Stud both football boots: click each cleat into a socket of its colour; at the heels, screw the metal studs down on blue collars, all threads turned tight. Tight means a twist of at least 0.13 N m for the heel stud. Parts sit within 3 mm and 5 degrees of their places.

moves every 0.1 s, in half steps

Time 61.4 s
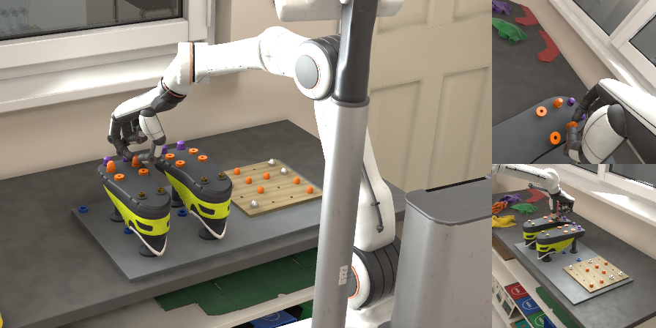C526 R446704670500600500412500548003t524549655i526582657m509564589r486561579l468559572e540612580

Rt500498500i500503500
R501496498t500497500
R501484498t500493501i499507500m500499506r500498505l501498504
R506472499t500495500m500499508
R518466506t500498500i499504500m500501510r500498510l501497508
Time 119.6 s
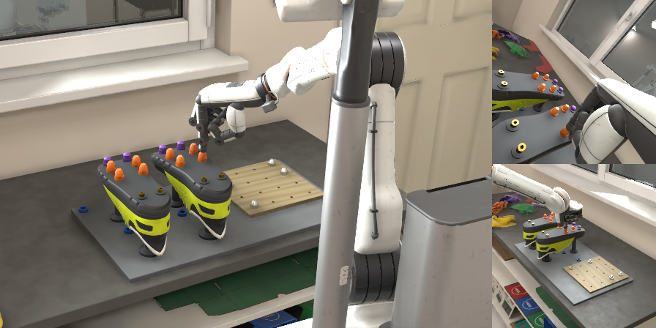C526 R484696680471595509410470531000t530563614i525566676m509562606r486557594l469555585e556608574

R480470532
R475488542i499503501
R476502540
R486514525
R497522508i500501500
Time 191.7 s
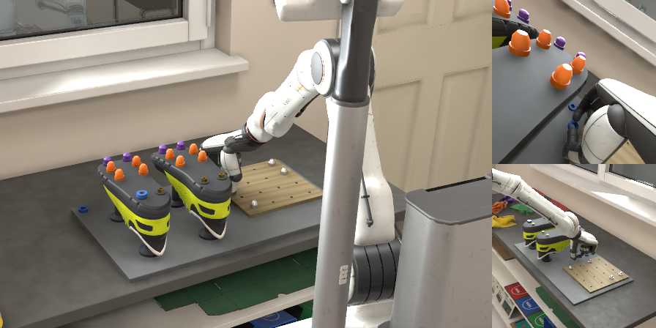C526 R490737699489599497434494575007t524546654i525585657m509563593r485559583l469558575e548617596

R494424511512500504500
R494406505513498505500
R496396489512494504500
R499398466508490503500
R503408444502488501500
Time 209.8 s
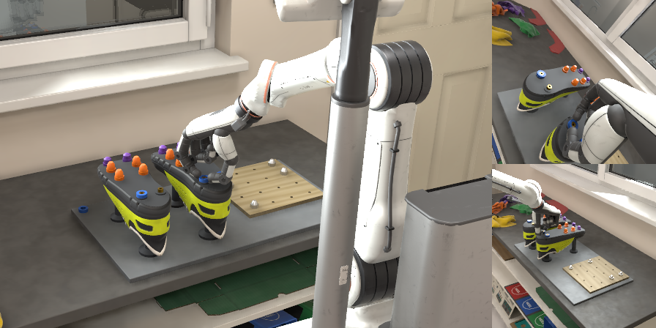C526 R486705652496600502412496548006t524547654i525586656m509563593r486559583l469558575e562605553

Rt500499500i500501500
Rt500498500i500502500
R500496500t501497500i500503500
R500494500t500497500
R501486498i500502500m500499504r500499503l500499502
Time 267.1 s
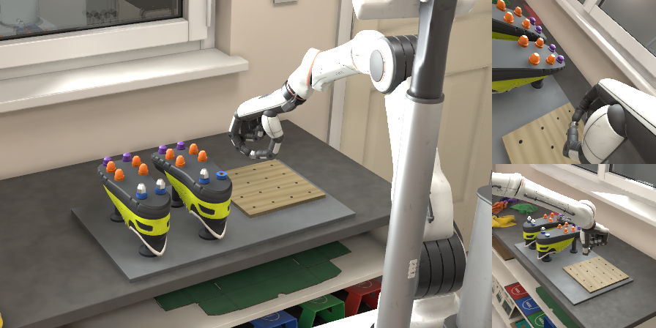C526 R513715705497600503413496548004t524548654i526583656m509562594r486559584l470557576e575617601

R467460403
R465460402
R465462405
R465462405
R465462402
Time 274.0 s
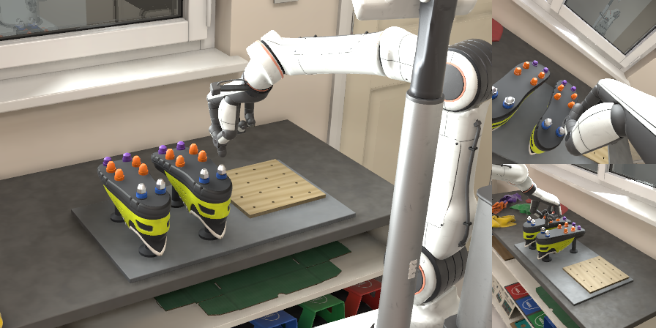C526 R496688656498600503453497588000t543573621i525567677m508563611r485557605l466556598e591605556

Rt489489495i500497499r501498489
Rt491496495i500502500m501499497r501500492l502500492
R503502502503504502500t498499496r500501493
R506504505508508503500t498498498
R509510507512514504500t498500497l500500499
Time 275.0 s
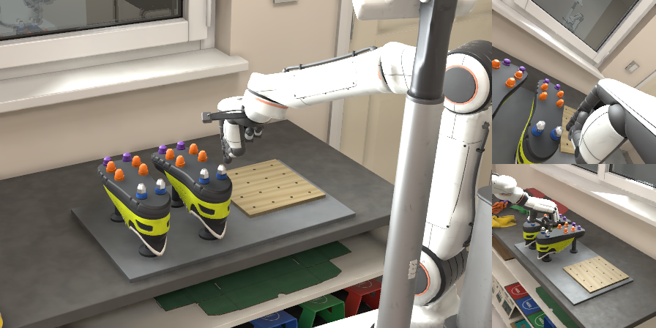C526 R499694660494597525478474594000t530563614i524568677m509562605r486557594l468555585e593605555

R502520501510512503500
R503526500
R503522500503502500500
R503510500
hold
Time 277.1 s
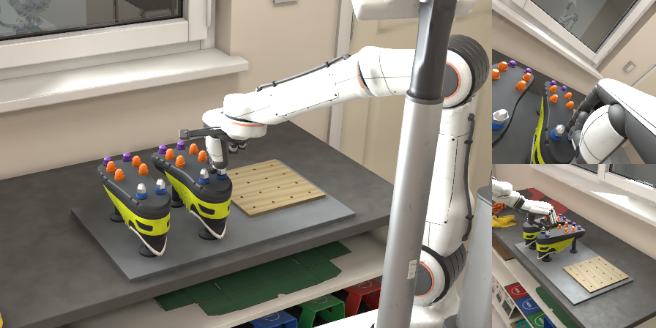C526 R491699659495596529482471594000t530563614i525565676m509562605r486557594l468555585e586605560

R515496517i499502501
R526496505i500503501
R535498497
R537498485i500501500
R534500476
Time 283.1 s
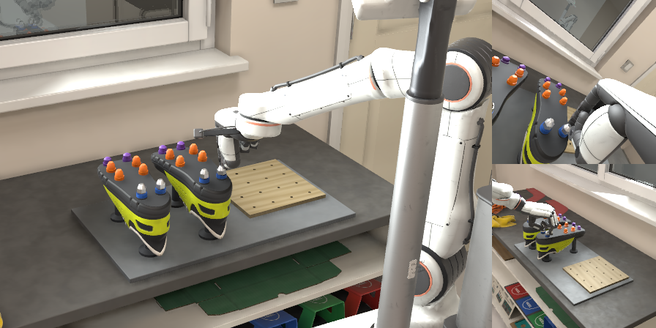C526 R498699659494595529481470593000t530563614i524575679m509562605r486557594l468555585e591605557

R522500472i500497499
R511498470i501495499
R498498473
R486498479i501493498
R476500492498500499500i501492497
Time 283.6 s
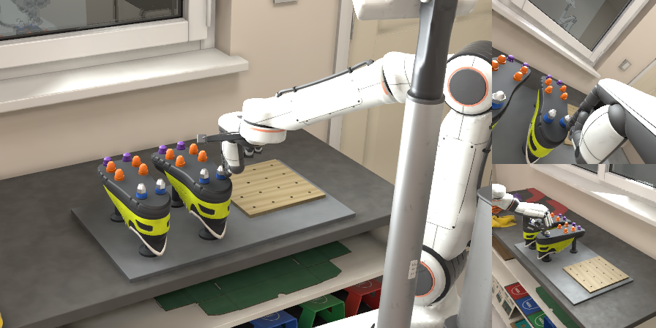C526 R499699653494595530481470593000t530563614i524567677m509562605r486557594l468555585e595606554

R468500505
R466502514
R471500518i499503501
R479500524
R492500529i499507503
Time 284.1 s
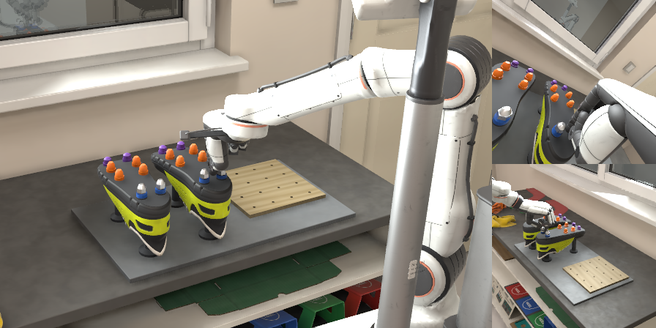C526 R491699657495596529481471594000t530563614i525565675m509562605r486557594l468555585e587605559

R505500526
R514496518
R525496507
R535498497
R534498499
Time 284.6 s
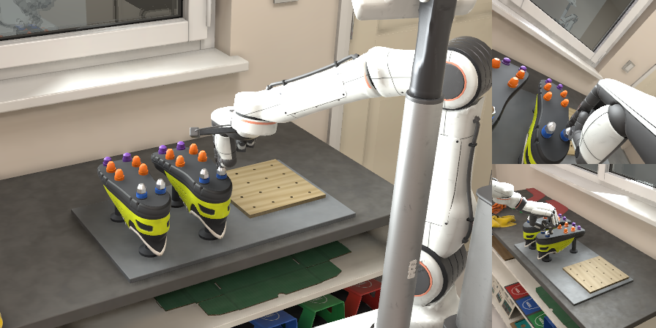C526 R496699660494596529481470594000t530563614i524571678m509562605r486557594l468555585e589605558

R530500503i500497499
hold
R506500499i500498499
hold
Ri500501500
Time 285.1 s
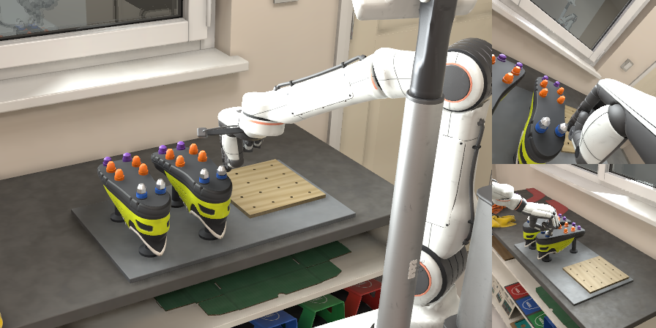C526 R499699661494596529481470594000t530563614i525567676m509562605r486557594l468555585e591605557

R502498501i500498499
Ri500499500
R503498492i500500501
R506498479i500499500
R508498471i500501500
R506498469
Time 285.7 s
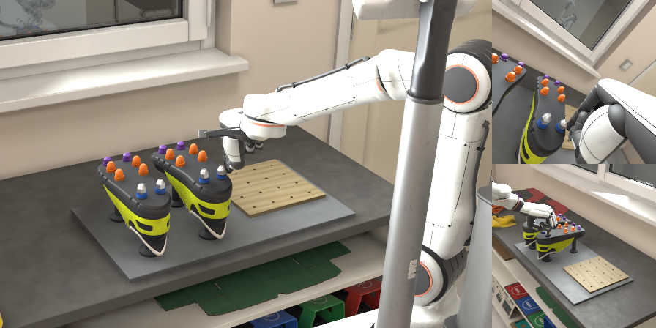C526 R500699657494595529481470594000t530563614i524569677m509562605r486557594l468555585e593605555

R501498470i500499500
R493498477500500500500
R483500489
R473500502
R469500511i500501500
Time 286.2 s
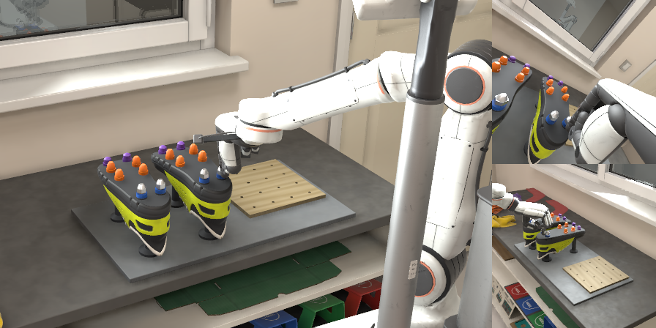C526 R497699653494595530481470593000t530563614i525565676m509562605r486557594l468555585e593605556

R469500517i500502501
R474500523i500502501
R484500531i499505502
R498500532i499506502
R510498526i499506502
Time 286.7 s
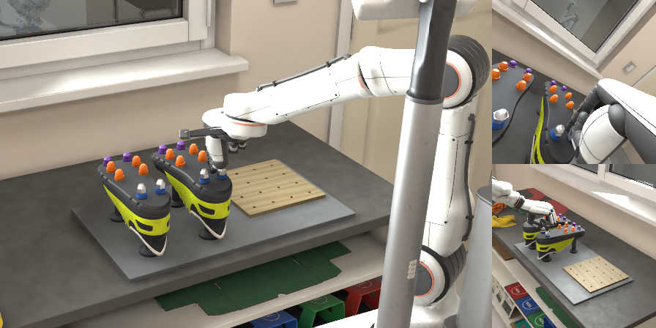C526 R491699659495596529481471594000t530563614i525565676m509562605r486557594l468555585e586605560

R520498513i499504501
R532498502i500501500
R537498488
R535498481
R527498475i500497499
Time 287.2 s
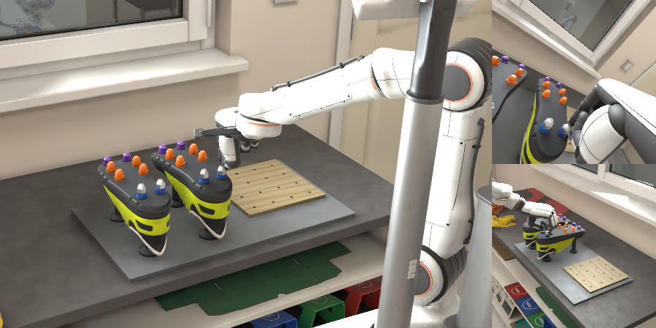C526 R498699659494595529481470594000t530563614i524574678m509562605r486557594l468555585e592605556

R518498471i500495499
R505500471i501494499
R491500475
R480500487i501494498
R472500501i500497499
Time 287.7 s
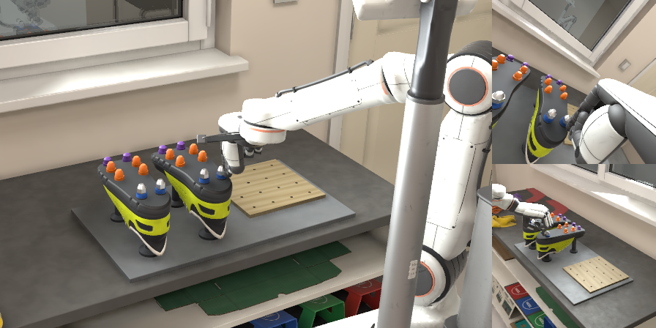C526 R499699653494595530481470593000t530563614i525566676m509562605r486557594l468555585e595606555

R467500510
R468500515
R474498523i499504501
R484498531i499506502
R493500528i499505502
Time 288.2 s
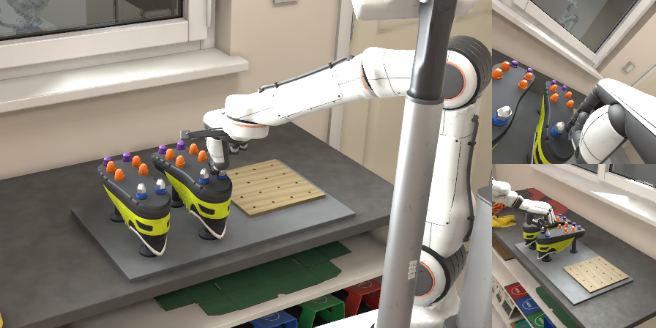C526 R491699657495596529481470594000t530562614i525564675m509562605r486557594l468555585e587605559

hold
Ri499506502
Ri500501500
hold
hold
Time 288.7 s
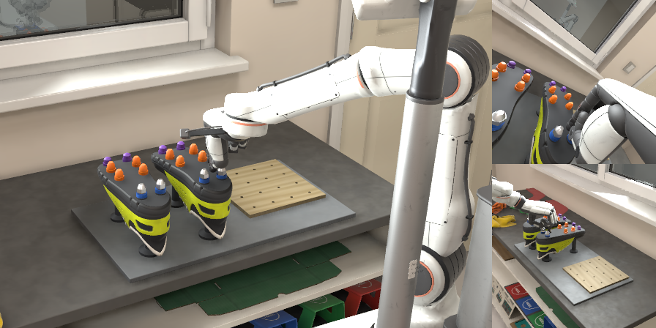C526 R491699659494595529481470594000t530563614i524568677m509562605r486557594l468555585e586605560

Ri500499500
R504498501i500500501
hold
hold
hold
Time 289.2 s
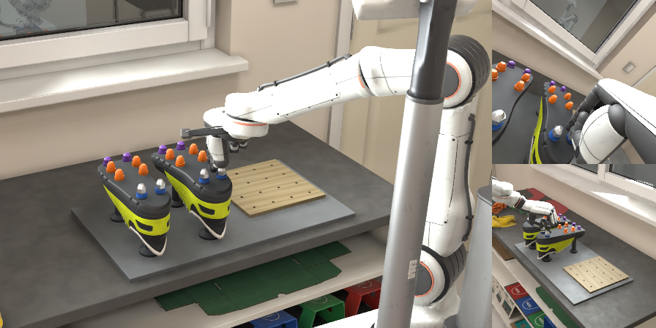C526 R491699659494595529481470594000t530563614i525567677m509562605r486557594l468555585e586605560

R502484501
R502472501
R501468498500496500500
R501474498500488500500
R498482496500480500500
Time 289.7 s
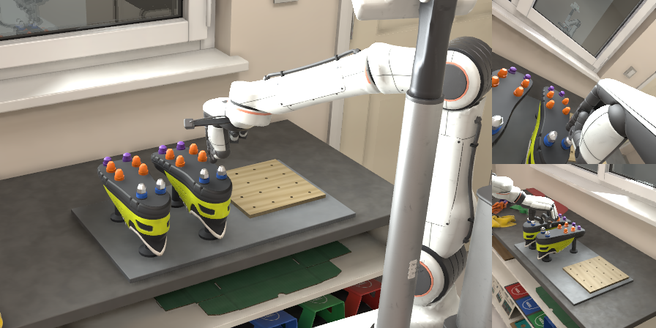C526 R491693659493595529475470592000t530563614i525567677m509562605r486557594l468555585e589605558

R495490491499474502500
R491502488499470502500
R495510491500468500500
R498516493500474500500
R501516498500482503500
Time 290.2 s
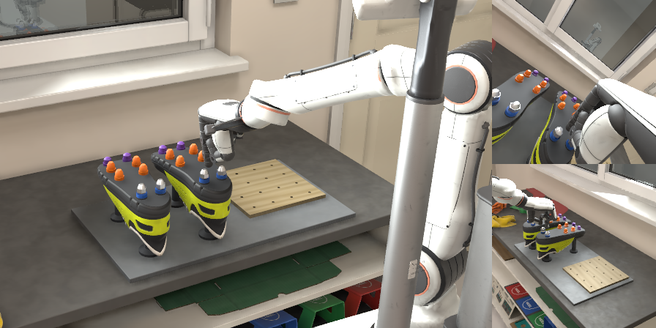C526 R489695656486596526453471583000t530563614i525567677m509562605r486557594l468555585e593605555

R503520500500490503500
R503524500499496502500
R501516498
hold
hold
R502500501
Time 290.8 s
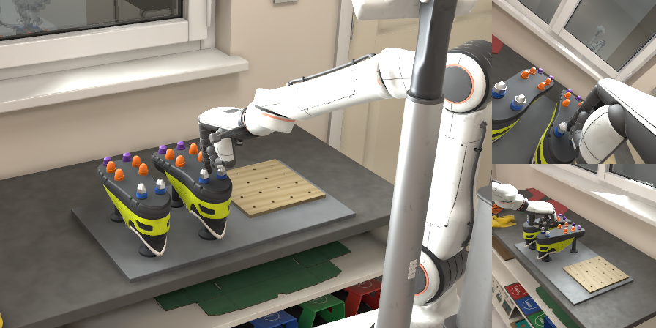C526 R489699656485596525450471582000t530563614i525567677m509562605r486557594l468555585e592605555

R502500501
R504500498
R508498486
R513498477
R517498472
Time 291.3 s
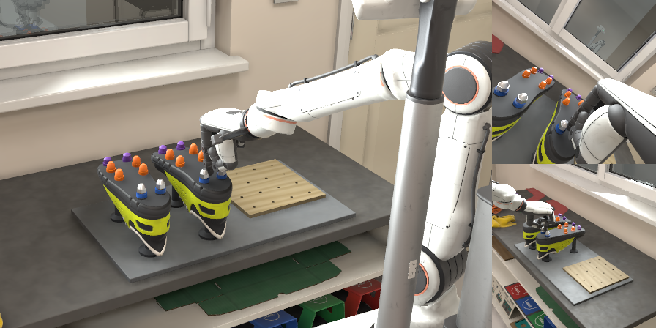C526 R490699654485596525451470582000t530563614i524569677m509562605r486557594l468555585e594606554

R515500471
R505500474500500500500i500498499
R494500478
R483500486
R471500495
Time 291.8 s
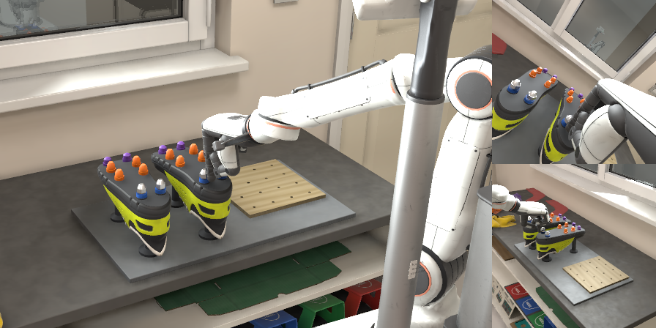C526 R490699648484595526451470582000t530562614i525565676m509562605r486557594l468555585e598606552

R465500503
R464500507i500503501
R472500519i499507503
R482500526i499508503
R495498526i499506502
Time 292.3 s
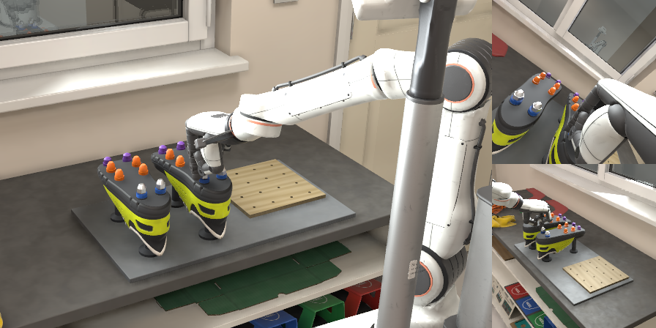C526 R482699651485596525450471582000t530563614i525567676m509562605r486557594l468555585e591605557

R509498525i499503501
R523498516i500499500
R534498509
R538496497i500498499
R537498488i500496499
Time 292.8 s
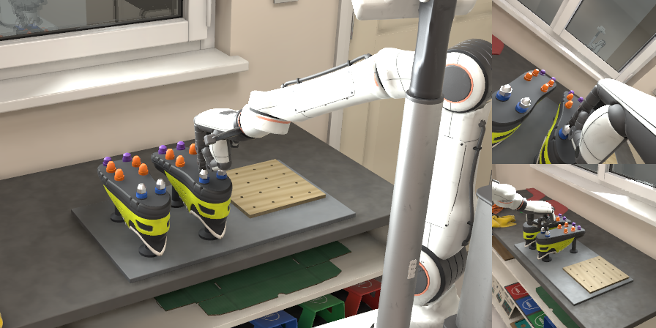C526 R487699655484595525451470582000t530563614i524573678m509562605r486557594l468555585e593605555

R532500479
R521500473i501494498
R507500472i501494498
R496500476i501496499
R483500486i500501500
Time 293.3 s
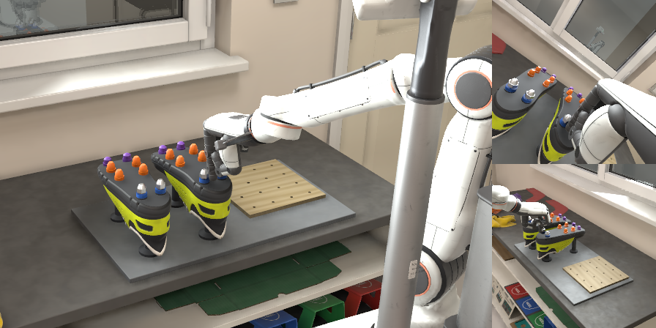C526 R491699649484595526451470582000t530563614i525566676m509562605r486557594l468555585e598606551

R471500495
R465500503
R464500507i499503501
R471498518i498509503
R482498526
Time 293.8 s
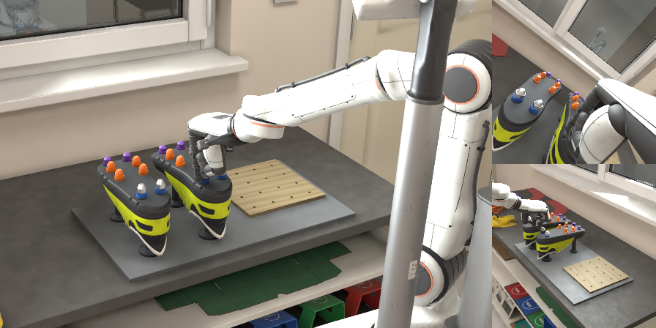C526 R483699649485596525451471582000t530562614i525564675m509562605r486557594l468555585e592605556

R496500528i499505502
R509498525i499506502
R523498516i500502501
R533496506i500499500
R538498497
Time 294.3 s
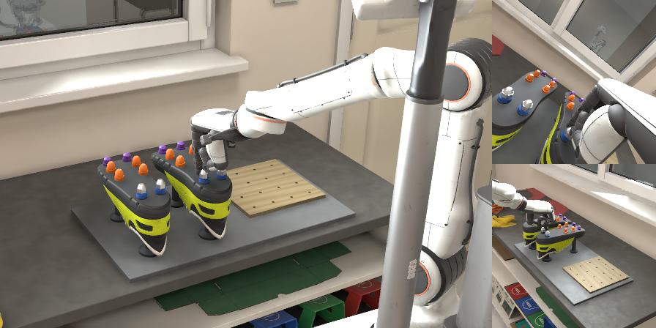C526 R485699655485596525450470582000t530563614i524572678m509562605r486557594l468555585e591605556

R537498488i501495498
R530500481i501493498
R521500473
R507500472i500498499
R494500478
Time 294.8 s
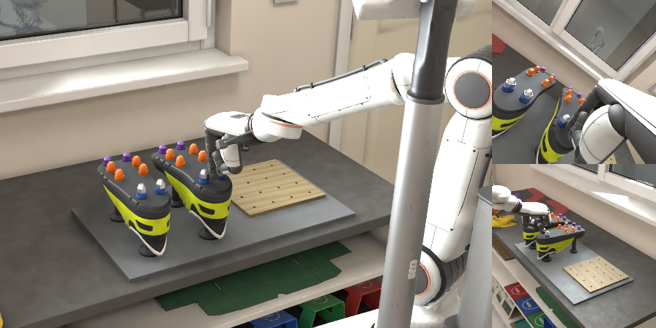C526 R492699650484595526451470582000t530563614i525566676m509562605r486557594l468555585e598606551

R481500488i500502501
R470500497i500502501
R465500503i500499500
R465500506i499503501
R472498516i499507503
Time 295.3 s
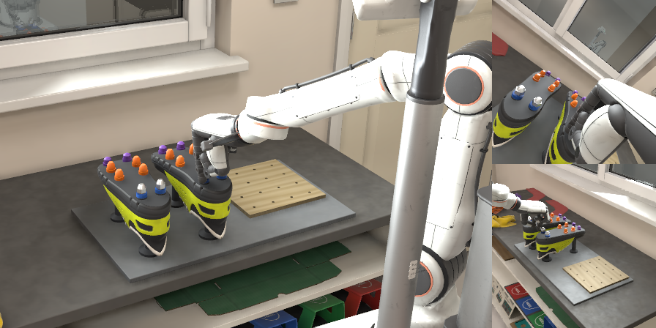C526 R484699648485596525451471582000t530562614i525562675m509562605r486557594l468555585e594605555

R482498526
R495498529i499508502
R508498526
R522498517i500501500
R534498509i501495499
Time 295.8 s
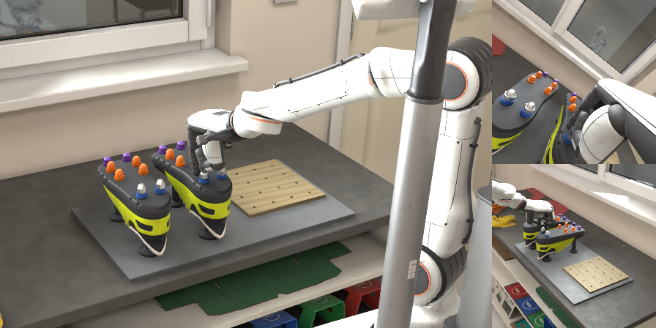C526 R483699654485596525450471582000t530563614i524571677m509562605r486557594l468555585e590605557

R531496509i500498500
R524498511i500497499
R514498508i500496499
hold
Ri500499500
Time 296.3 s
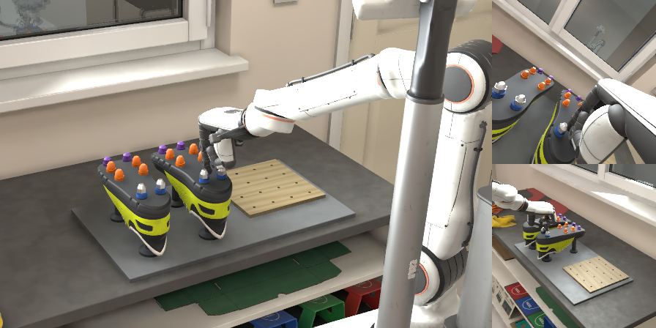C526 R488699656484595525450470582000t530563614i524568677m509562605r486557594l468555585e592605555

R502500501i500501500
R503500500
R509500489
R514498475
R516498469i499503501
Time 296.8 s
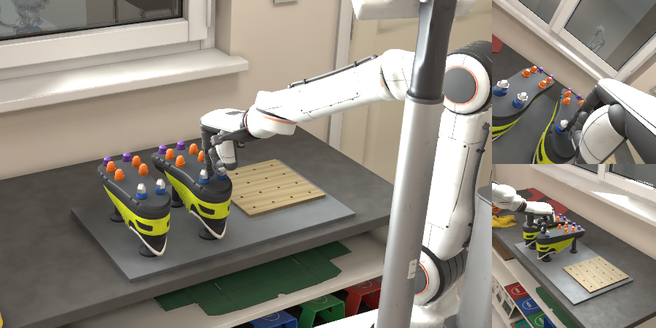C526 R490699654485595525451470582000t530562614i525567676m509562605r486557594l468555585e594606554

R512498471i499503501
R505500474
R496500479
R481500488i500501500
R468500495
